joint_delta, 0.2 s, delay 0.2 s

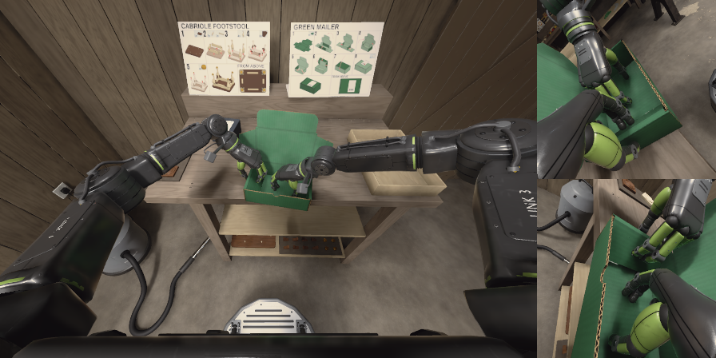R joints 96 31 -123 94 87 -23 8, 506 -62 877, 2 -1 -100, 53 85 0, 57, tips 15 11 124, 24 84 125, 6 82 125, -10 40 66, -21 39 60. L joints 71 23 -72 63 103 -74 -67, 541 60 913, 1 0 -100, 17 99 0, 25, tips 16 -29 124, 24 -69 125, 7 -69 125, -10 -41 62, -21 -40 56. Torso joints 443. Base. Head 0 49. Camera 99 -1 1410, 66 0 -75, 0 -100 0

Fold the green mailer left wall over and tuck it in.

R487499495495485514507485t503505500i499500501m500500500r500500500l500500499 L499501501493500499493496t500499500i500502499m500502500r500500500l500500500 B500500500 E500499
